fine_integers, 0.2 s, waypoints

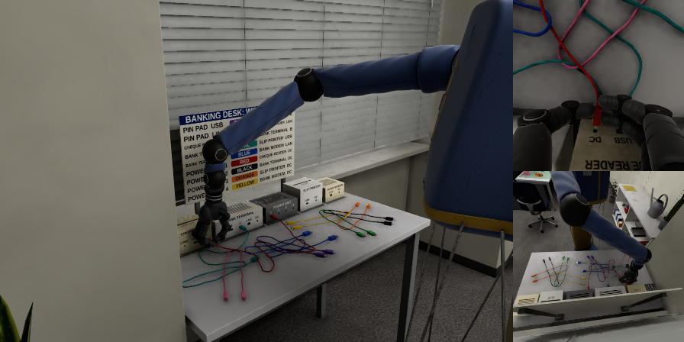R 888 -46 30, 11 -1 -99, 39 92 4, 5, tips 0 -16 158, 15 9 160, -15 13 160. Camera 118 1081 721, 44 -85 -29, -89 -45 -2
88842,-4638,2999,6018,29760,233,469,0,-1603,15840,1517,885,15970,-1517,1348,16044

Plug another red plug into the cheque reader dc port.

89248,-4991,2946,6170,29826,275,0,0,-491,15229,1517,73,15546,-1517,343,15527
